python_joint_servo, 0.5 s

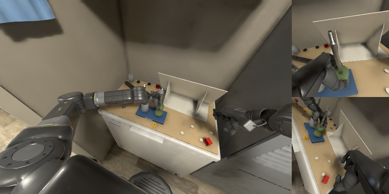R joints 53 56 -45 124 66 -78 24, 418 -188 1073, 0 0 -100, 84 55 0, 26, tips 16 18 107, 17 75 108, 6 43 74, -10 40 66, -21 39 60. L joints 58 49 -71 113 39 -59 88, 494 115 988, 7 -47 -88, -99 -17 2, 50, tips 16 -15 124, 21 -79 125, 4 -80 125, -12 -76 122, -28 -77 109. Torso joints 384. Base. Head 23 44. Camera 67 32 1480, 66 29 -70, 40 -92 0
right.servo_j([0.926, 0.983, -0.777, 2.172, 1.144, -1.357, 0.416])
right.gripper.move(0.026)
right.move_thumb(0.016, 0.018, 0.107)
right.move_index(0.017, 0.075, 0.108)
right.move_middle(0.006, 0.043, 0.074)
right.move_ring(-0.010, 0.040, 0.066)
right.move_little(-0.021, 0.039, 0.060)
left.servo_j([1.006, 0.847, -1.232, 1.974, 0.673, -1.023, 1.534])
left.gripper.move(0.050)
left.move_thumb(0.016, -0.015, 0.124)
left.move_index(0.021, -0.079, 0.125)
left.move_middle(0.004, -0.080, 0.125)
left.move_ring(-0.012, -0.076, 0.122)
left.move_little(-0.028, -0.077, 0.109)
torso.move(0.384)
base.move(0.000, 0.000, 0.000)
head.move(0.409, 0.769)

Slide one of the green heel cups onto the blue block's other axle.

right.move_middle(0.006, 0.044, 0.074)
right.move_ring(-0.010, 0.040, 0.065)
left.servo_j([0.982, 0.842, -1.238, 1.958, 0.650, -1.002, 1.537])
left.gripper.move(0.051)
left.move_thumb(0.016, -0.014, 0.124)
left.move_index(0.021, -0.080, 0.125)
left.move_middle(0.004, -0.082, 0.125)
left.move_ring(-0.012, -0.077, 0.122)
left.move_little(-0.028, -0.078, 0.109)
